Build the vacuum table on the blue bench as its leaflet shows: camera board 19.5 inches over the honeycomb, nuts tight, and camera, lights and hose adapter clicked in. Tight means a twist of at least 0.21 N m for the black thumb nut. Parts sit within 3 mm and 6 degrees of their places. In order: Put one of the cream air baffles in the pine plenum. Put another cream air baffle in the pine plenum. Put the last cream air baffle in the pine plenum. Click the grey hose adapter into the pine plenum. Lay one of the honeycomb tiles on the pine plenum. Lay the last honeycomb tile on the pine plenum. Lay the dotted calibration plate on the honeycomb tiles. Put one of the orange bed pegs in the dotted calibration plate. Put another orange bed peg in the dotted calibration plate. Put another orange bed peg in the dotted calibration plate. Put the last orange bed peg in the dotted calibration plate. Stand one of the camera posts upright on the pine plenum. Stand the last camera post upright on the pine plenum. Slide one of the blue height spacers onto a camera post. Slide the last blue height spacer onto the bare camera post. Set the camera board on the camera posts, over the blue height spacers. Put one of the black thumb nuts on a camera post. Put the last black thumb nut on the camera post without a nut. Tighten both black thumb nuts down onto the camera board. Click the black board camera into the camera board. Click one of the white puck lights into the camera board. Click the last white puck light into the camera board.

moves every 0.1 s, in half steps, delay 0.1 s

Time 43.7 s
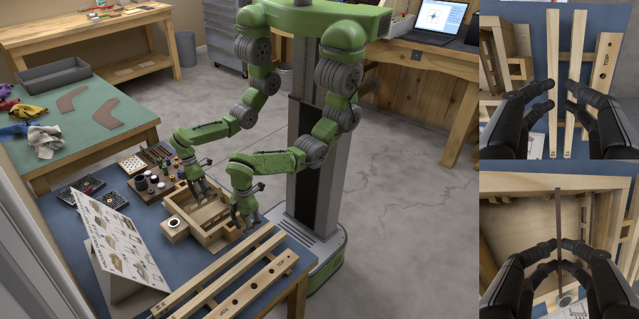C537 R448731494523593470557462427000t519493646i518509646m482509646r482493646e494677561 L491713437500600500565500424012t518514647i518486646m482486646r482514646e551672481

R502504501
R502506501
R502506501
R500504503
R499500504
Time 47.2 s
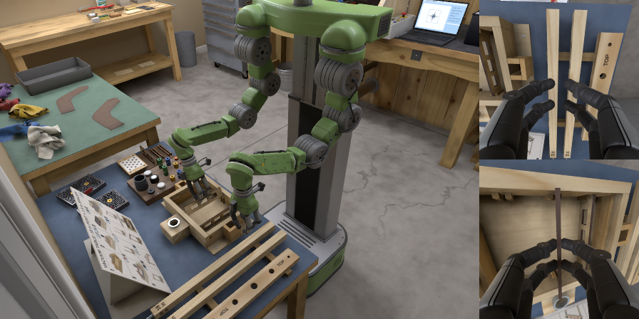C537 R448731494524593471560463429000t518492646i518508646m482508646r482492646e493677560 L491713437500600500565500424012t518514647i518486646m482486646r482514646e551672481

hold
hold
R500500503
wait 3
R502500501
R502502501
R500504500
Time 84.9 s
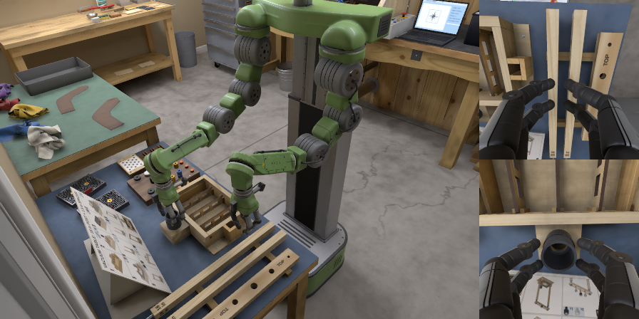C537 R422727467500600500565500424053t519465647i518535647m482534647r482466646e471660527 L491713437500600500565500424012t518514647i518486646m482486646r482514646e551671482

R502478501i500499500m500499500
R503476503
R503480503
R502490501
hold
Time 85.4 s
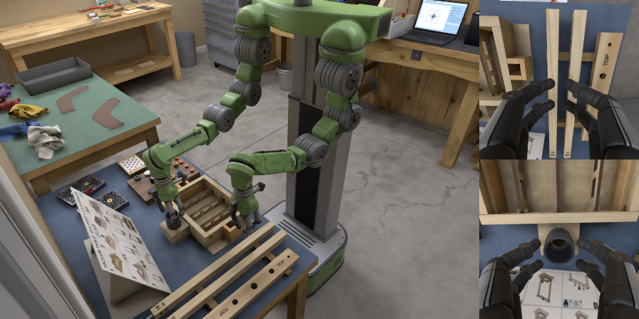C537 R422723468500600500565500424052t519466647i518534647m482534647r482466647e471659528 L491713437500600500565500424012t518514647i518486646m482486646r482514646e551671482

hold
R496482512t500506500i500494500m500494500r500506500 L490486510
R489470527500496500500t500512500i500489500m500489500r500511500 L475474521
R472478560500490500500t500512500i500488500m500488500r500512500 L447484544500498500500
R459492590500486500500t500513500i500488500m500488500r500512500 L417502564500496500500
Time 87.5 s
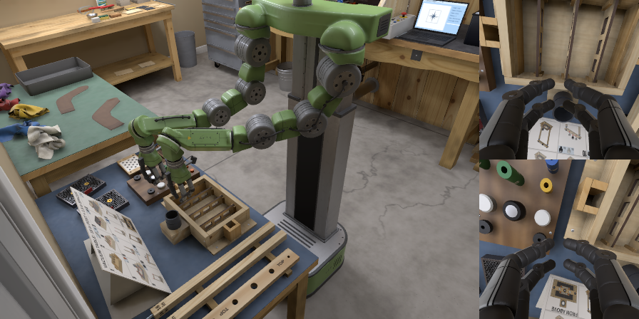C537 R398721515500600500583500444012t519486647i518514646m482514646r482486646e467665551 L432716482500600500571500430012t518514647i518486647m482486647r482514647e509654490

hold
R504498498
hold
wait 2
B502498500
B507492500
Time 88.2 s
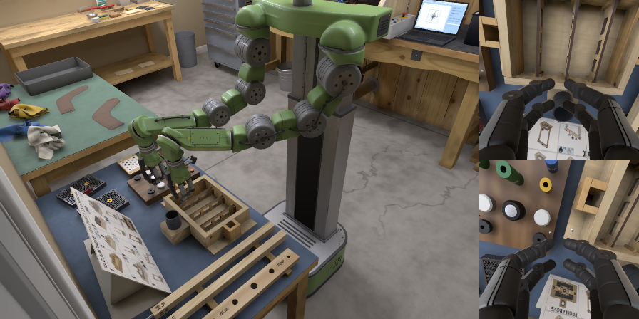C537 R398721515500600500583500444012t519486647i518514646m482514646r482486646e467665551 L432716482500600500571500430012t518514647i518486647m482486647r482514647e509654490

R500498500 B513484500
L497502500 B520476500
B527468500
B532461500
B536457500
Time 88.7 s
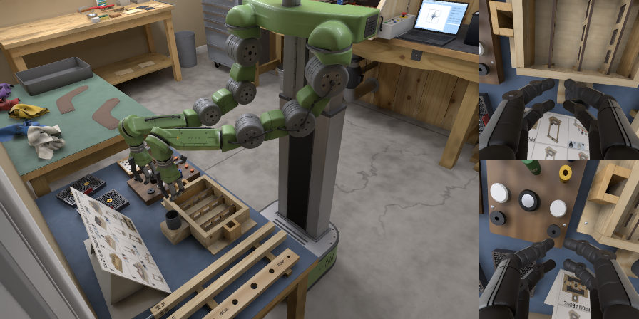C537 R388720516499600500583501444012t519486647i518514646m482514646r482486646e453665552 L422716484500600500571500430012t518514647i518486647m482486647r482514647e496654492

B539453500
B541451500
B542450501
B542450501
B540452500
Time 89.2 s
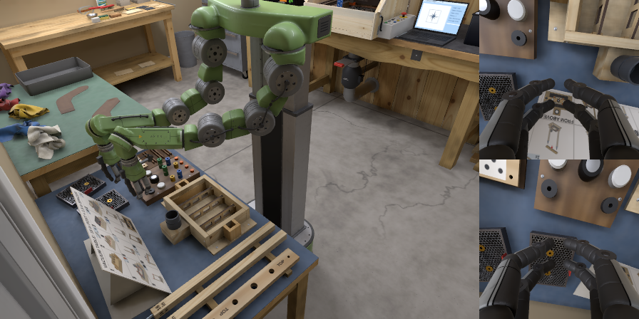C537 R352721523500600500583500444012t519486647i518514646m482514646r482486646e420665558 L386716490500600500571500430012t518514647i518486647m482486647r482514647e463654498

B537456500
B533461500
B528466500
B522473500
B516482500
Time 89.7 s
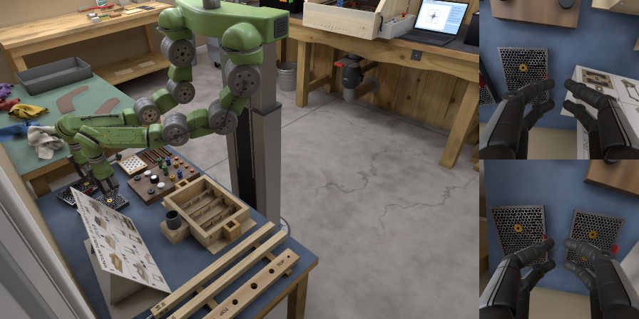C537 R322721527500600500583500444012t519486647i518514646m482514646r482486646e391665563 L355716495500600500571500430012t518514647i518486647m482486647r482514647e433654503

B509490500
hold
hold
hold
hold
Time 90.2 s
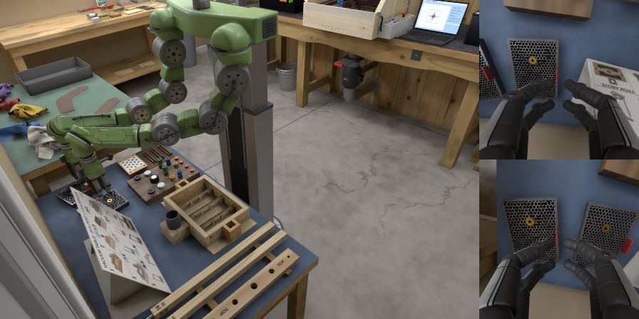C537 R315721528500600500583500444012t519486647i518514646m482514646r482486646e384665564 L349716496500600500571500430012t518514647i518486647m482486647r482514647e427654504

hold
hold
hold
hold
hold
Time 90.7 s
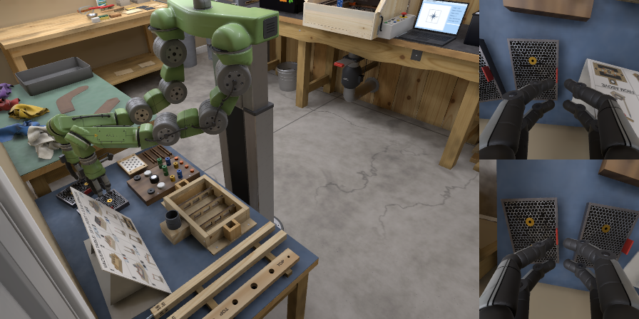C537 R315721528500600500583500444012t519486647i518514646m482514646r482486646e384665564 L349716496500600500571500430012t518514647i518486647m482486647r482514647e426654504

hold
R499516502 L499522502
R495534503 L495548503
R495546503 L495564503
R496548505 L496566502
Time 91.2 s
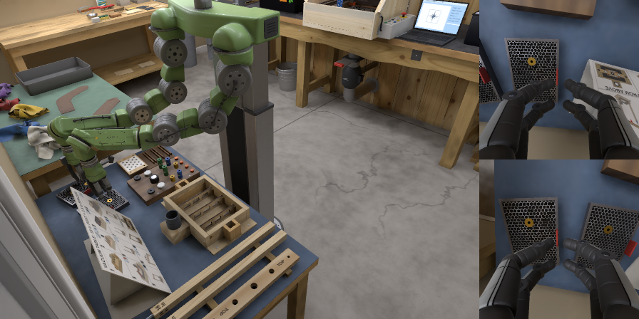C537 R315723529500600500583500444012t519486647i518514646m482514646r482486646e383666564 L349719496500600500572500430012t518514647i518486647m482486647r482514647e425655504

R500538503 L502554501
R504524501 L503536500
R503510500 L504518501
R503502500
hold
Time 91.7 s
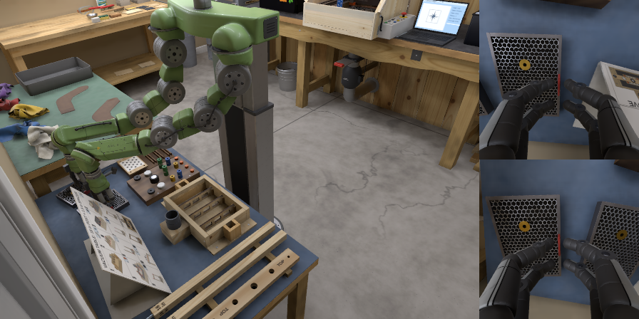C537 R314734529500600500583500444012t519486647i518514646m482514646r482486646e383669564 L348734496500600500571500430012t518514647i518486647m482486647r482514647e423657504

hold
R503512500 L502512501
R501526498 L501526498
R500528500 L503530500
R502524501 L503526500
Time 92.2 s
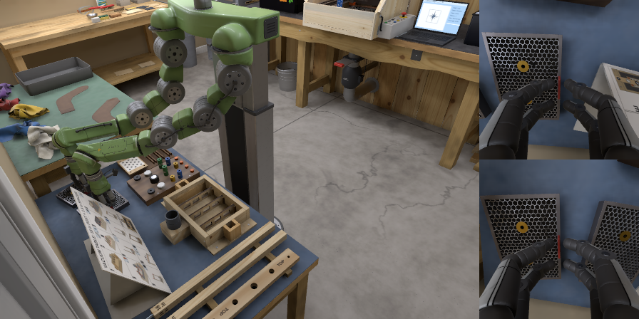C537 R314737529500600500583500444012t519486647i518514646m482514646r482486646e383670564 L348737496500600500571500430012t518514647i518486647m482486647r482514647e423657504

R504522501 L503522500
R503518500 L503518500
L503508500
R503500500
hold
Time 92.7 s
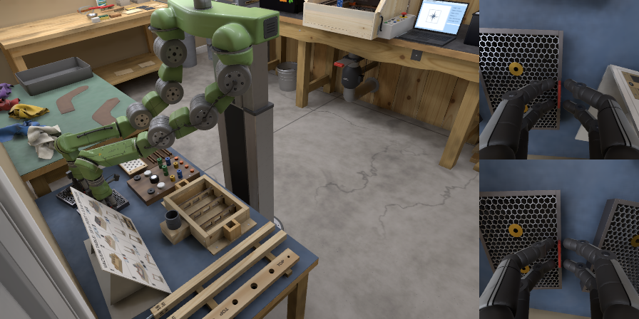C537 R313743529500600500583500444012t519486647i518514646m482514646r482486646e382671564 L347743496500600500571500430012t518514647i518486647m482486647r482514647e421657504

hold
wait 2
Rt500505500i500496501m500496500r500504500 Lt500495500i500505500m500505500r500495500
hold
Rt500505500m500495500r500505500 Lt500494500i500505500m500505500r500495500
Rt500505500i500494500m500495500r500505500 Lt500495500i500505500m500505500r500495500
